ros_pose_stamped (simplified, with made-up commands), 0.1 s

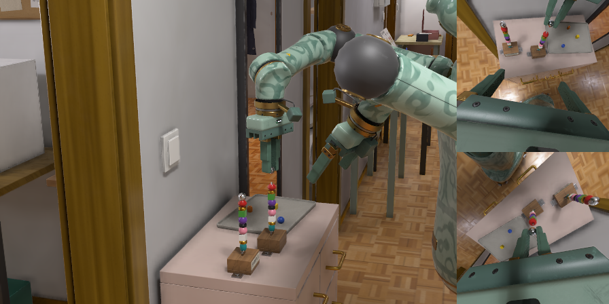R 509 -68 195, 0 0 -100, 55 84 0, 15. L 375 41 223, 48 -30 -83, -53 -85 0, 110. Camera 362 1358 617, 16 -95 -26, -99 -16 -2
right_pose: {position: {x: 0.5087, y: -0.0683, z: 0.1946}, orientation: {x: 0.287, y: 0.958, z: 0.002, w: 0.001}}
right_gripper: {position: 0.0154}
left_pose: {position: {x: 0.3747, y: 0.0407, z: 0.2231}, orientation: {x: 0.919, y: -0.261, z: 0.284, w: 0.081}}
left_gripper: {position: 0.1100}

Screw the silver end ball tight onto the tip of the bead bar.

right_pose: {position: {x: 0.5065, y: -0.0649, z: 0.1911}, orientation: {x: 0.288, y: 0.958, z: 0.003, w: 0.001}}
right_gripper: {position: 0.0097}
left_pose: {position: {x: 0.3748, y: 0.0404, z: 0.2232}, orientation: {x: 0.919, y: -0.261, z: 0.284, w: 0.081}}
